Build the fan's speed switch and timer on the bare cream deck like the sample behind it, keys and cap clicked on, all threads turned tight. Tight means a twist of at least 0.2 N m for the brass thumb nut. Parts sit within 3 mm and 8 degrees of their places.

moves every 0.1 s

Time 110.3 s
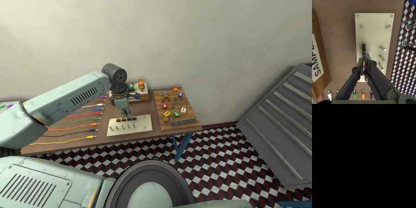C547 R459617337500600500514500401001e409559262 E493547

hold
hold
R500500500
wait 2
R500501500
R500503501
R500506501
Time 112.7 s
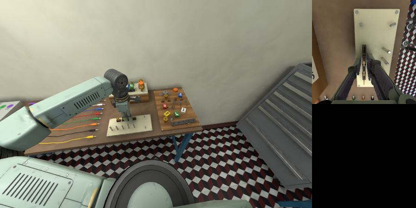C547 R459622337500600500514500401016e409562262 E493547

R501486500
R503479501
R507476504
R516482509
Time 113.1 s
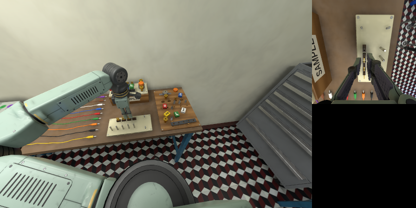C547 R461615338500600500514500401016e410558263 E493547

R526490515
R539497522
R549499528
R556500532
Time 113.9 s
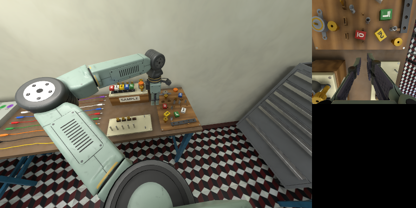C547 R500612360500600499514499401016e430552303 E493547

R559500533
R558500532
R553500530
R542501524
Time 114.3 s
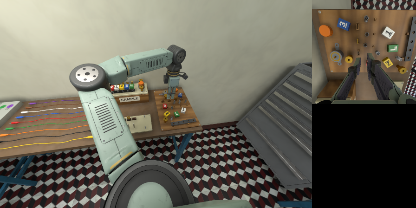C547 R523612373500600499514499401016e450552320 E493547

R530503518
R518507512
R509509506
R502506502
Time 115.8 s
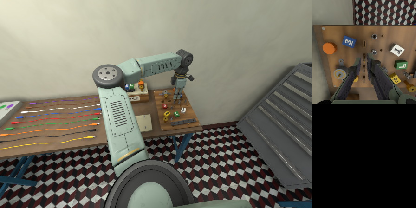C547 R533620378500600500514500401016e459557326 E493547

R500505500
hold
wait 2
R500500500500500500484
hold
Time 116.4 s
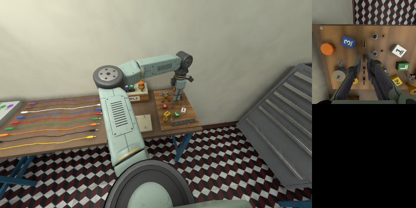C547 R533621378500600500514500401016e459557326 E493547

hold
hold
hold
hold
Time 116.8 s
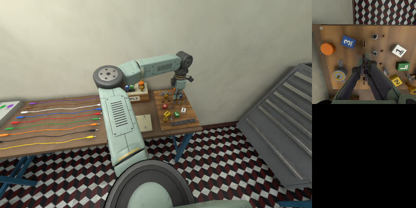C547 R533621378500600500514500401001e459557326 E493547

hold
hold
hold
hold
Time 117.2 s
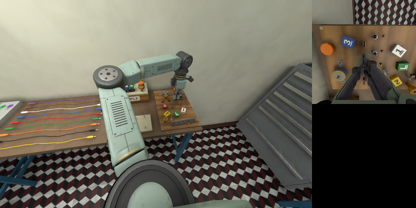C547 R533621378500600500514500401001e459557326 E493547

R500493500
R499484500
R498473499
R496468497
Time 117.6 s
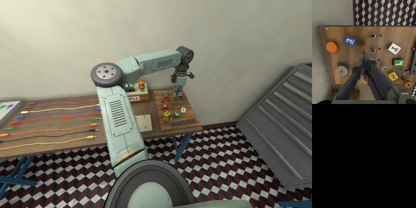C547 R532613378500600500514500401001e459554325 E493547

R487471492
R475479485
R460490476
R450496470
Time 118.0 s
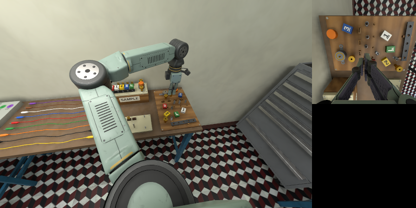C547 R520606370500600501514501401001e450549318 E493547

R442500465
R439501463
R438501462
R438500462
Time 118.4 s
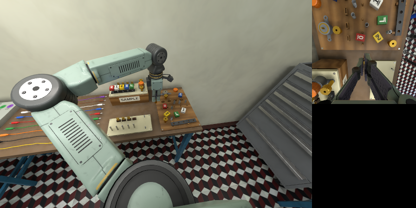C547 R495606356500600501514501401001e429549299 E493547

R437500462
R440501463
R449502468
R458505474
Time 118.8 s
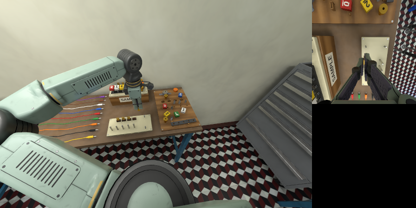C547 R473606342500600501514501401001e415553275 E493547

R472514484
R485523492
R494524497
R499518499
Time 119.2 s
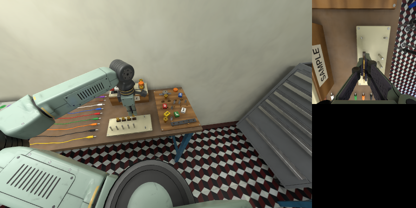C547 R467614338500600500514500401001e411557268 E493547

R500511500
hold
hold
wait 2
R500501500
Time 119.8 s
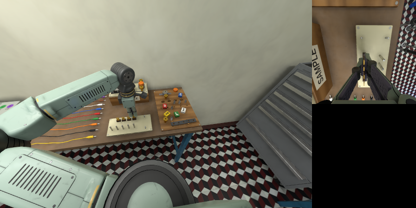C547 R467616338500600500514500401001e411559268 E493547

R500502500
R500506500
R500509500
R500509500
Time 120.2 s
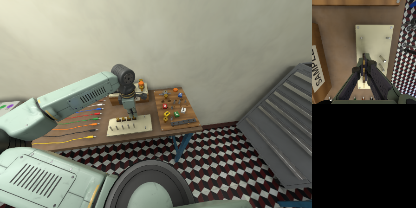C547 R467618338500600500514500401001e410560268 E493547

R500506500
R500503500
hold
hold
R500501500500500500526
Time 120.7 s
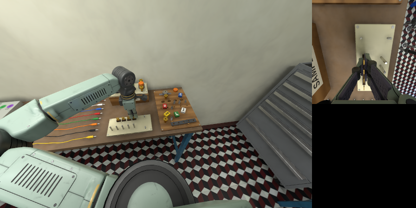C547 R467620338500600500514500401001e410560268 E493547

hold
hold
hold
hold
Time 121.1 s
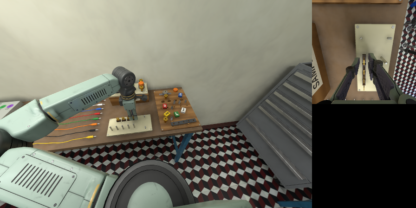C547 R467620338500600500514500401028e410560268 E493547

hold
hold
hold
R500493500
R501486500
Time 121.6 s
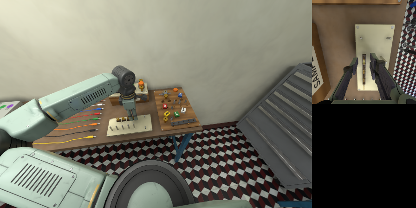C547 R467619338500600500514500401032e410560268 E493547

R507481499
R517480498
R533487497500499500500
R548494496
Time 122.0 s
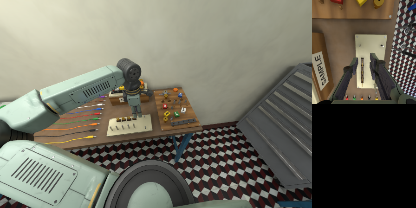C547 R476612337500600500515500401032e412555271 E493547

R562500495500498500500
R568500495
R571500494e531491553
R571500493500499499500e535502557
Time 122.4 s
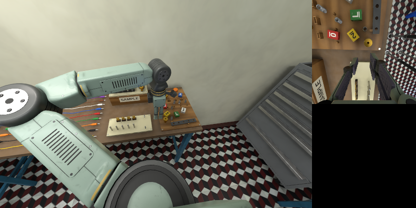C547 R504612335499600500516500401032e422549290 E493547

R570501494500498499500e540502556
R569502494500498499500
R560509495
R547517496500499499500
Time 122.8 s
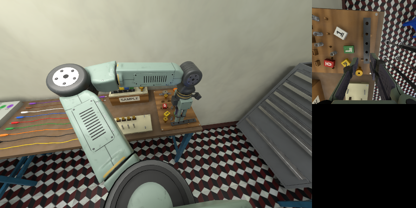C547 R530614332499600500519500402032e440548311 E493547

R529520498500499499500
R515518499
R504510500
hold
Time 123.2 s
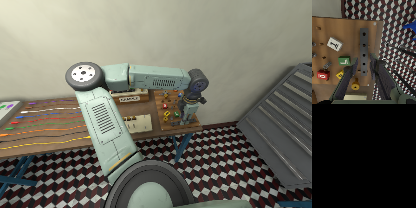C547 R536620332500600500519500402032e447550317 E493547

hold
hold
hold
R500502500
R500504500
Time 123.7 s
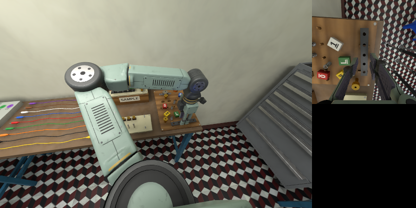C547 R536620332500600500519500402032e447550317 E493547

R500508500
R500511500
R500511500
R500508500
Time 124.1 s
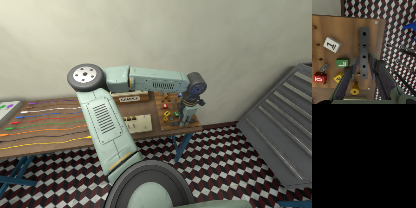C547 R536624332500600500519500402032e447552318 E493547

R500504500
R500502500
hold
hold
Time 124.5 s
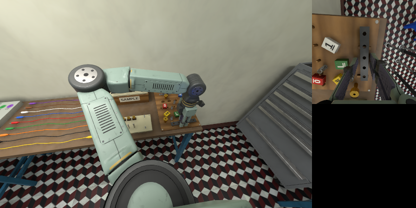C547 R536625332500600500519500402032e447552318 E493547

R500500500500500500482
hold
hold
hold
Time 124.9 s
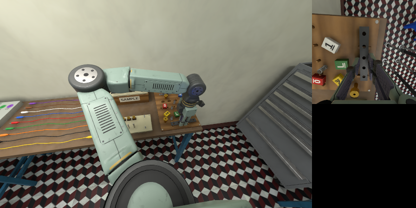C547 R536625332500600500519500402022e447552318 E493547

hold
hold
hold
R500499500500500500490
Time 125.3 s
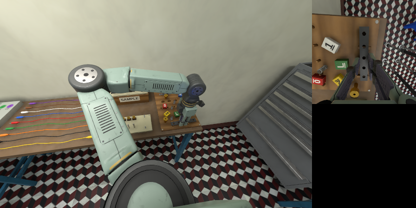C547 R536625332500600500519500402021e447552318 E493547

hold
R500500500
hold
hold
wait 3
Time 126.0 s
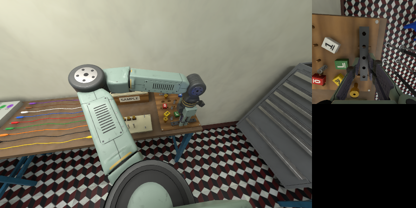C547 R536625332500600500519500402021e447552318 E493547

R500494500
R500486500
R498477500
R495473499e494499495
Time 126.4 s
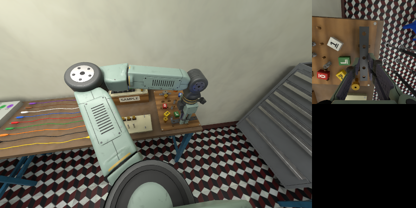C547 R535619332500600500519500402021e447550317 E493547

R486475498e486509493
R475482497e477512487
R461490496500501500500
R450497494
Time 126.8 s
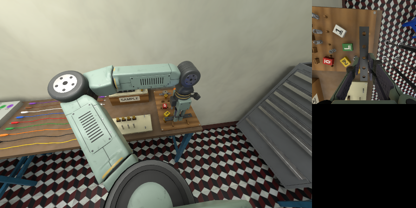C547 R523612330501600500518500402021e438554311 E493547

R439500493e454506450
R436500493499501501500e456505444
R435500492499502501500e459509440
R433501491
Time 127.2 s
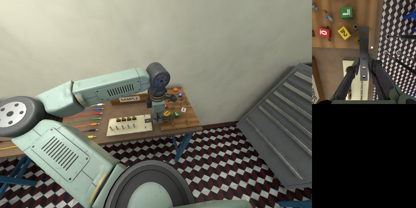C547 R497612327501600500517500401021e419557288 E493547

R434500492500501501500
R433500492500501501500
R434500492
R437500492499501501500e489507444
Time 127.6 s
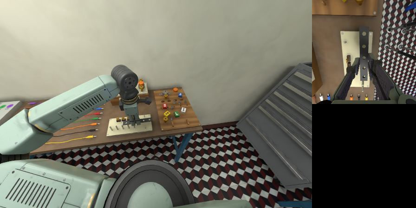C547 R470612324501600501516500401021e408565262 E493547

R445500494499501501500e495503456
R454501495e499495463
R469503497500501501500e501492475
R481504498e502490484
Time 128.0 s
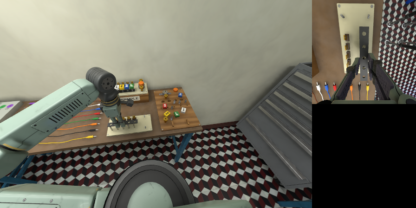C547 R453613322500600500514500401021e407564246 E493547

R491507499e501496492
R497509500
R500507500
hold
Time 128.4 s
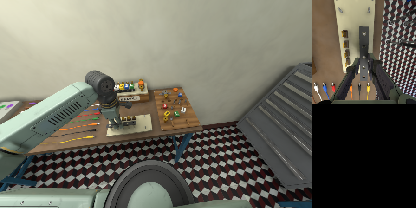C547 R451615322500600500514500401021e407564244 E493547

hold
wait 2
R500501501
R500504501
R500510500
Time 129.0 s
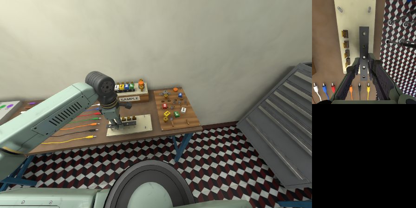C547 R451617322500600500514500401021e407564244 E493547

R500516500
R500520500
R500520500
R500515500
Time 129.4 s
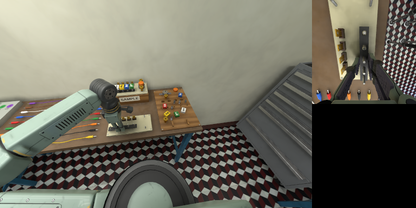C547 R451624322500600500514500401021e406568244 E493547

R500510500
R500505500
hold
hold
R500502500500500500510
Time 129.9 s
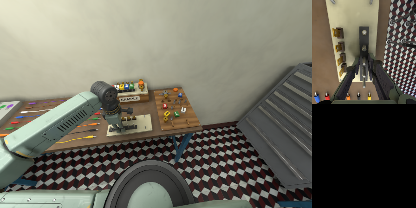C547 R451626322500600500514500401021e406569244 E493547

R500502500500500500508
hold
hold
hold
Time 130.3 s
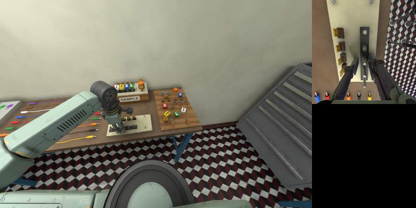C547 R451626323500600500514500401029e406569244 E493547

hold
hold
hold
R501496499
R501488499
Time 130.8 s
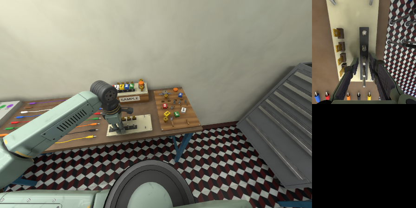C547 R452625322500600500514500401029e406569244 E493547

R500476500
R502469501
R508472504
R517479509
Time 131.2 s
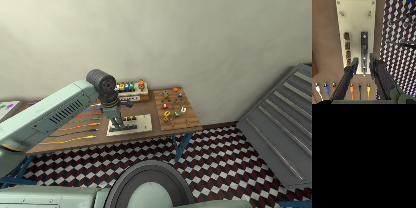C547 R454614323500600500514500401029e407563246 E493547

R531490516
R543496523
R554500528
R560500531
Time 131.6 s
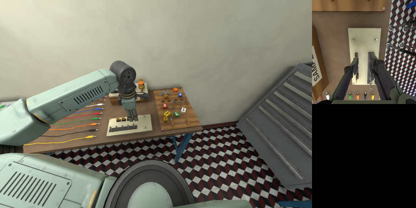C547 R473612333500600500514500401029e410557264 E493547

R562500531
R562500532
R564500533
R564501533
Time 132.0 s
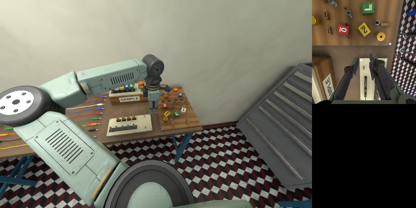C547 R498612346500600499514499401029e422552291 E493547

R562500532
R558500530
R547504525
R535509519
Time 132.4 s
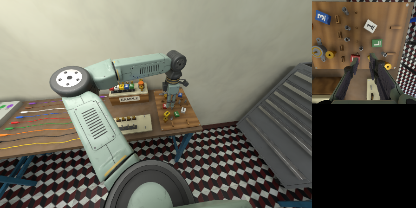C547 R520613357499600499514499401029e440551312 E493547

R521513512
R510513506
R503509502
hold
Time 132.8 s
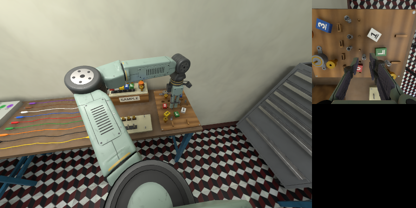C547 R524617359500600500514500401029e445553317 E493547

hold
hold
hold
R500502500500500500494
R500505500
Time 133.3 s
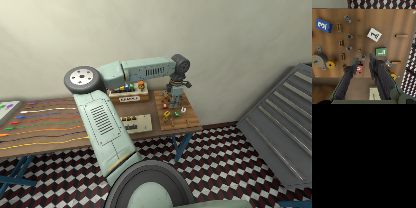C547 R524618359500600500514500401028e445553316 E493547

R500512500
R500517501
R500517500
R500513500
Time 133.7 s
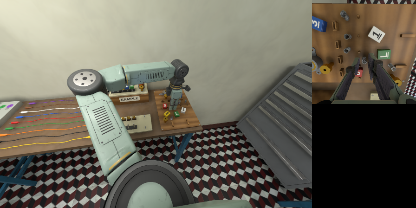C547 R524624359500600500514500401023e445556317 E493547

R500507500
R500503500
hold
hold
R500500500500500500484
